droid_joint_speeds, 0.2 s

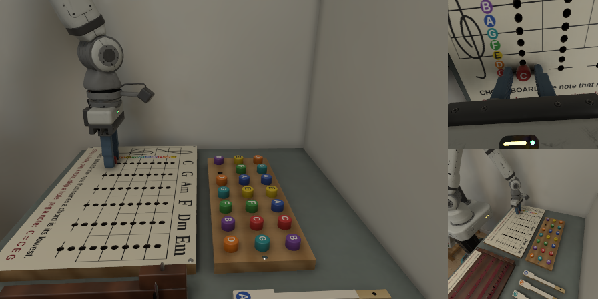R joints -39 28 128 0 25 39, 377 256 14, -1 -1 -100, 0 -100 1, 34. Torso joints 430. Camera 571 -434 305, 8 93 -37, 100 -7 2

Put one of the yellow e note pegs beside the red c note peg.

[0.00, -0.08, 0.00, 0.00, 0.08, 0.00, 0.69, 0.001]
